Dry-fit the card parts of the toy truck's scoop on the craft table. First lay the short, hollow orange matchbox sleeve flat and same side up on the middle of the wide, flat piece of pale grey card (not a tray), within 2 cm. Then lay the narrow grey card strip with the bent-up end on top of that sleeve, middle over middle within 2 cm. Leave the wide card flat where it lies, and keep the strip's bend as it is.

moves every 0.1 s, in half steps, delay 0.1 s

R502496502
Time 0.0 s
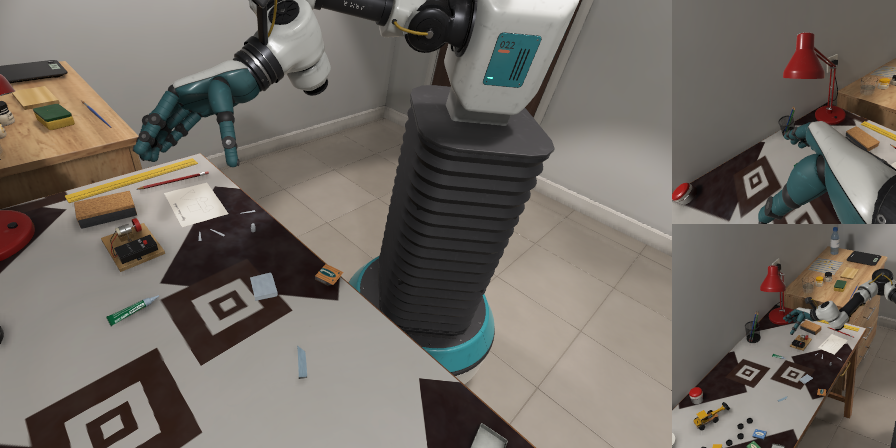C539 R459563360492565425401501512096t515488623i521606624m504606625r487607622l472604602e473525473

Rm500498500
Ri498500500m500481499r500489501l500498501
Ri496500500m500456485r500458494l502476507
Ri495500500m502445462r502437467l506446496
Rm502459456r503449447l507439468
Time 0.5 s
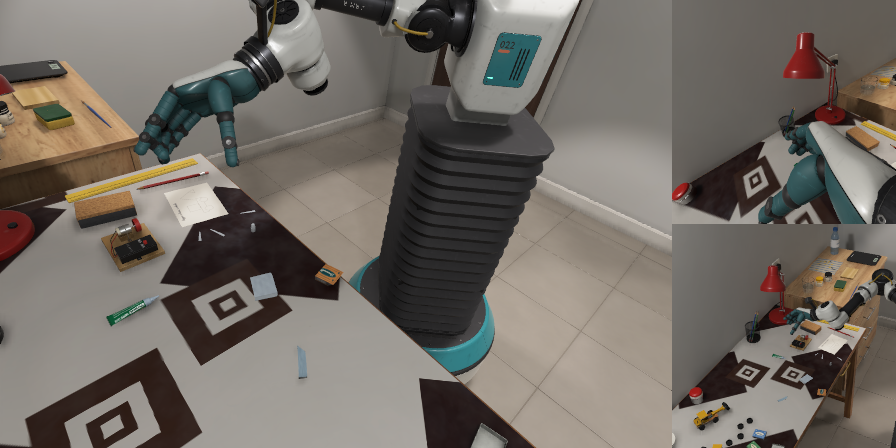C539 R459563360492566425401501512086t515488623i518605624m504572617r487577620l473589608e473525473

Ri498500500m502482469r502477457l505461455
Rl501488464
Rm500499494r500500496l500500486
Rm500500495r500500498l500502495
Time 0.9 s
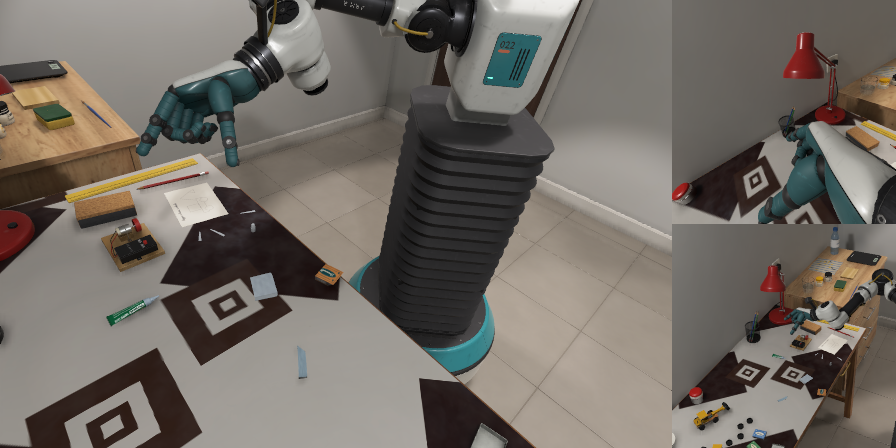C539 R459563360492566425401501512072t515488623i516605624m506544579r490540571l479538566e473525473

Rr500500498l500501497
R502498502500500502500r500500498
R501500504502498502500r500500498l501500498
R499504506503496504500r500500498l501500499
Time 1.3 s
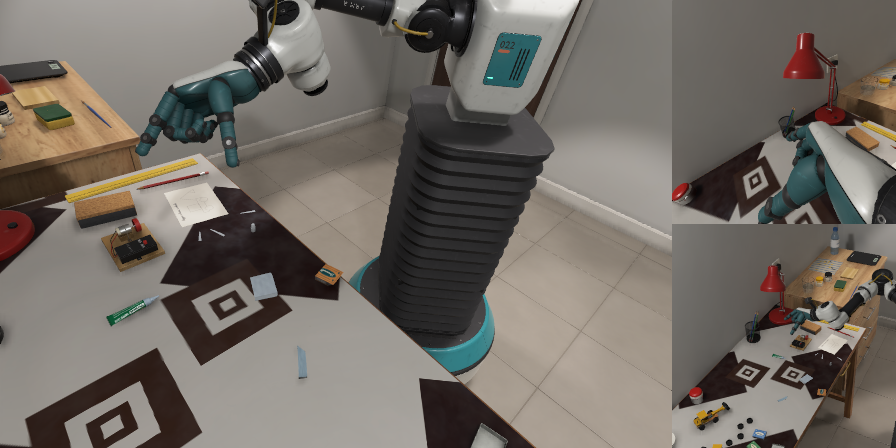C539 R459563360491566425401501512072t515488623i516605624m506544574r490540569l478539560e473525473

R499508508505496505500
R497512509507494507500r500500499
R497514509507492509500r500501499
R498518510510492511500
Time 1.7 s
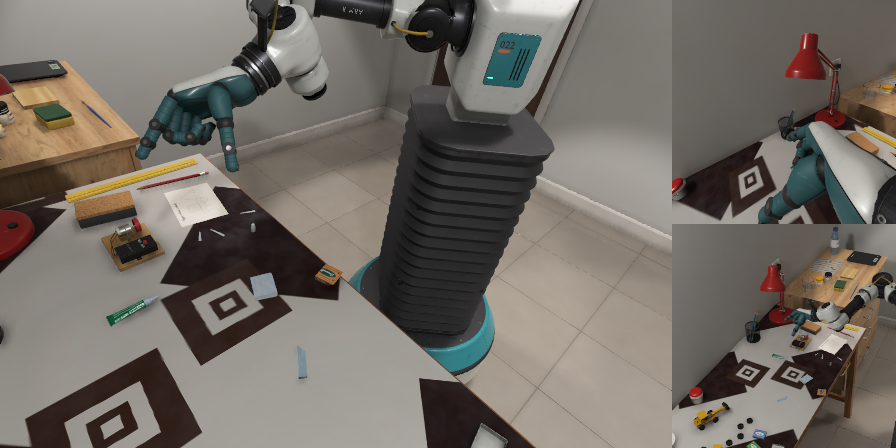C539 R458566362492569428400496507072t515488623i515605624m506544574r490540567l479539559e472530474

R498522512510492511500
R498526512512490512500
R498530514514488514500
R500532514514488514500
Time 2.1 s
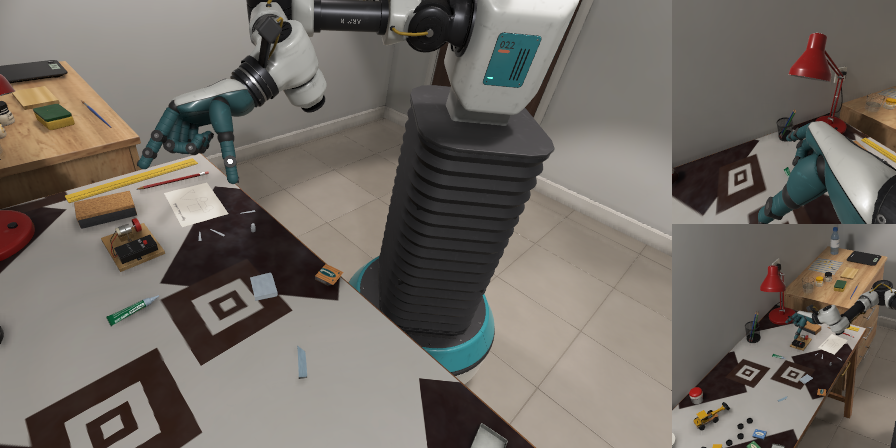C539 R457571364491574433401487500072t515488623i515605624m506544574r490540566l479539559e472541476

R502536516516488514500
R504538516519488515500e515584506
R508542515519488517500e519576505
R512546514521488517500e527582502
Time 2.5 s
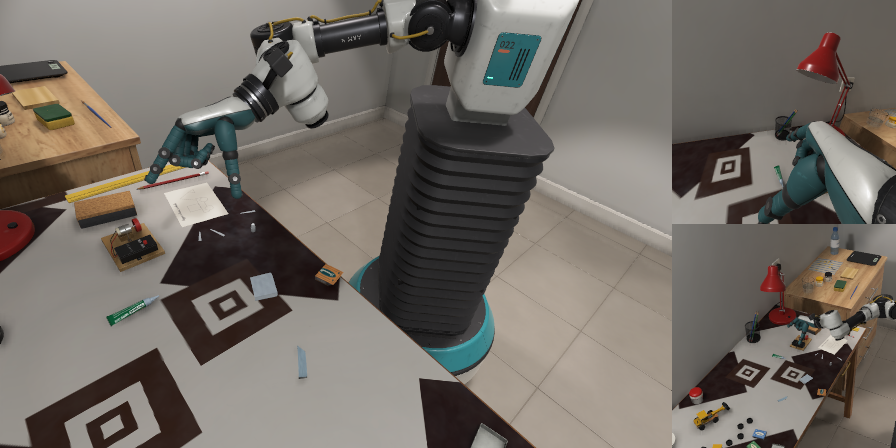C539 R457580368488581442403477489072t515488623i515605624m506544574r490540566l479539559e474559478

R516548514521488517500e534592497
R520546511523486517500e540590494
R526548512525486516500
R530548512525486516500
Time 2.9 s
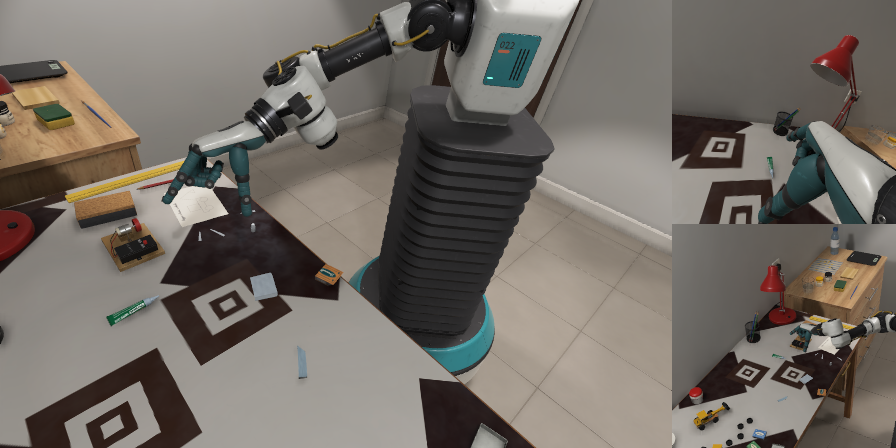C539 R460591371483587454408469475072t515488623i515605624m506544574r490540566l479539559e481578478

R536550513527486516500
R540546510528486514500
R544544509528486512500
R548542509528484512500
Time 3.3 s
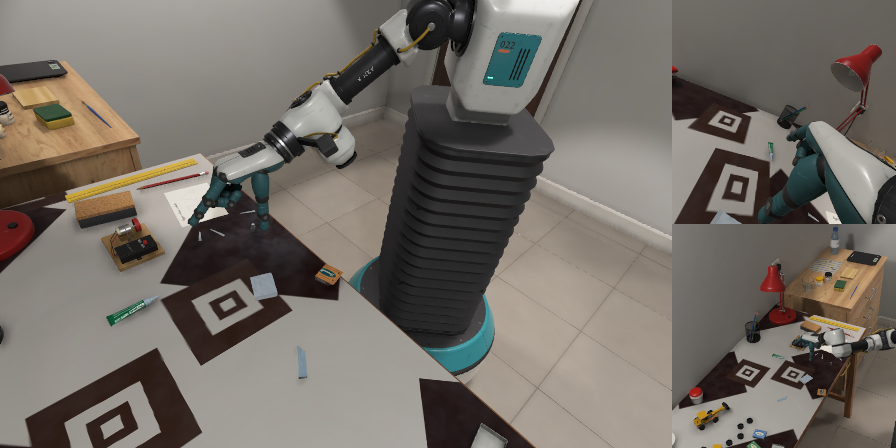C539 R467602374477593470415466459072t515488623i515605624m506544574r490540566l479539559e494596474

R552540508528484512500
R554536508528484510500
R556530508528484508500
R560526507529484508500
